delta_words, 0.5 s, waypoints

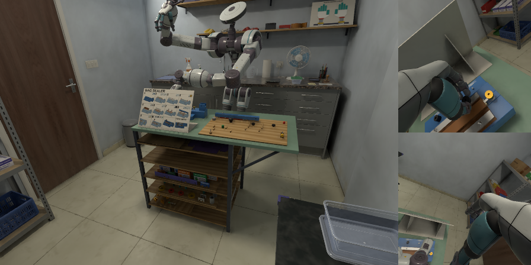R -243 -100 1715, 0 100 0, -63 0 -78, 119, tips 21 -14 152, 30 130 154, 6 130 155. L -238 478 1647, 2 100 -2, 48 1 87, 15, tips 22 -41 153, 34 -75 154, 8 -76 154. Base. Camera 1395, -2 41 91, 100 4 0

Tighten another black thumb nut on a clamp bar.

R down 1 tipaway 0t500500500 L right 1 down 1 near 3 tipaway 1 cw 50 close 15t500496499i499503500m501501500 B500500500
